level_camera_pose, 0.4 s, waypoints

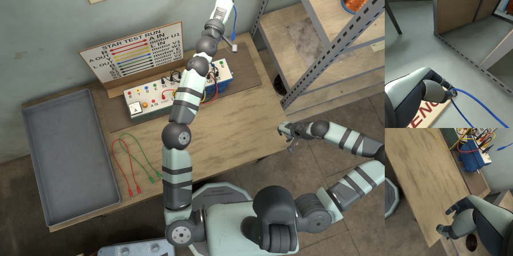R 398 1295 275, 19 94 -27, -57 33 75, 17, tips 12 19 104, 12 60 105, 5 36 63, -8 34 56. L 128 886 654, 31 57 76, -21 82 -53, 0, tips 12 -35 104, 14 -42 105, 6 -38 53, -8 -37 47. Base. Camera 2268, 0 97 24, 100 0 0
R600824319519594473443533575017t500500500i500500500m500500500r500500500 L532722413531557576479582447000t500500500i500500500m500500500r500500500 B500500500

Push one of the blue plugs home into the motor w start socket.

R600824319519594473443533575018 Lt503485494i503514494
